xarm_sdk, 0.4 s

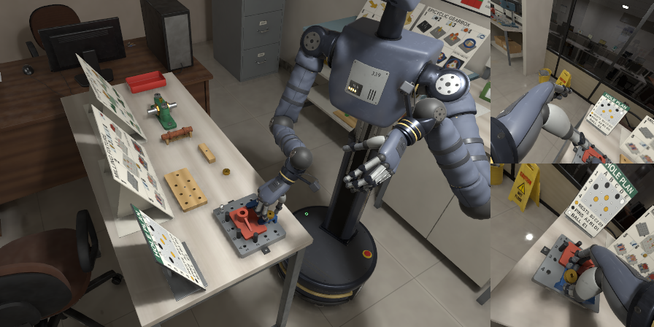R 517 -38 75, 0 0 -100, 95 -31 0, 31, tips 13 24 124, 26 68 125, 6 71 126, -10 43 56, -22 42 52. L 517 165 436, 46 -69 -56, -84 -55 -1, 96, tips 15 12 123, 21 -106 124, 4 -106 125, -13 -107 122, -28 -104 102. Camera 1145 386 995, -56 -48 -68, -68 74 3
right.set_servo_cartesian([516.7, -37.7, 75.3, 179.8, -0.3, 71.9])
right.set_gripper_position(274)
right.move_thumb(13.5, 23.6, 124.1)
right.move_index(25.9, 67.6, 125.1)
right.move_middle(6.5, 71.3, 125.9)
right.move_ring(-10.0, 42.7, 56.2)
right.move_little(-21.8, 41.6, 51.5)
left.set_servo_cartesian([517.1, 165.1, 436.4, -178.7, -55.8, -58.0])
left.set_gripper_position(850)
left.move_thumb(15.0, 12.0, 123.1)
left.move_index(21.1, -105.6, 124.2)
left.move_middle(4.0, -106.2, 125.3)
left.move_ring(-12.6, -106.9, 121.5)
left.move_little(-28.1, -104.4, 102.2)

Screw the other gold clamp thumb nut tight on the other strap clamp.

right.set_servo_cartesian([515.9, -37.7, 75.3, 179.8, -0.3, 71.9])
right.set_gripper_position(402)
right.move_thumb(14.5, 16.6, 124.1)
right.move_index(23.9, 76.6, 125.1)
right.move_middle(6.3, 77.8, 124.8)
right.move_ring(-10.0, 40.7, 63.2)
right.move_little(-20.8, 39.6, 57.5)
left.set_servo_cartesian([517.1, 165.1, 436.5, -178.6, -55.8, -58.0])
